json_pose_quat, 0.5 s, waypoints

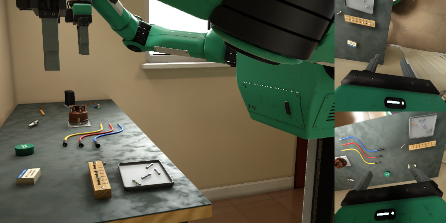R 564 -289 1107, 0 0 -100, 0 100 0, 110. L 639 141 1094, 2 1 -100, -1 100 1, 62. Camera 625 683 1117, -30 -93 -20, -95 30 -1
{"right": {"position": [0.564, -0.289, 1.107], "rotation": [0.001, 0.000, -1.000, 0.000], "gripper": 0.110}, "left": {"position": [0.639, 0.141, 1.094], "rotation": [0.010, -0.003, 1.000, 0.005], "gripper": 0.062}}

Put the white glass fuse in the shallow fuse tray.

{"right": {"position": [0.564, -0.289, 1.108], "rotation": [0.000, 0.000, -1.000, 0.000]}, "left": {"position": [0.578, 0.012, 0.976], "rotation": [0.236, -0.087, 0.967, 0.040], "gripper": 0.018}}
